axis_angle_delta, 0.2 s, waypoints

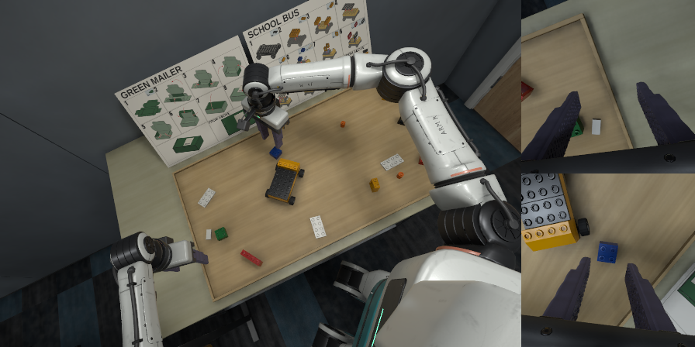R 537 -373 104, 0 0 -100, 97 -26 0, 46. L 587 61 94, 0 0 -100, 78 63 0, 73. Base. Camera 270 -27 811, 32 -29 -90, -88 -43 -17

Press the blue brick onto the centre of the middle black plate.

right position: 0.0 0.0 -1.3; rotation: -0.33 -0.78 0.54 0.1
left position: 0.0 0.0 0.0
base: 0.0 0.0 0.0
